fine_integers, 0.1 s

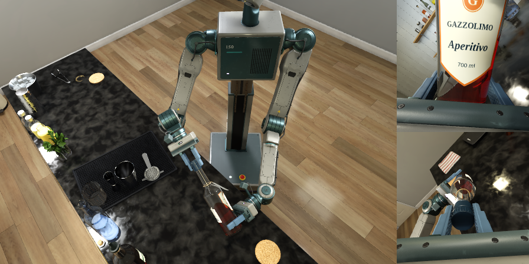R 655 -219 251, 64 51 -57, 26 -84 -47, 33. L 830 -96 100, 63 -77 0, -44 -36 -82, 76. Camera 1189 -121 1168, -60 -9 -79, -6 100 -6
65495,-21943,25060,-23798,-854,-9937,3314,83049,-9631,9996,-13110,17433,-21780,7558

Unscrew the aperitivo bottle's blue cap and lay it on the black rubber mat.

65399,-21948,25135,-23814,-817,-9910,0,83021,-9556,10162,-13204,17383,-21859,6551
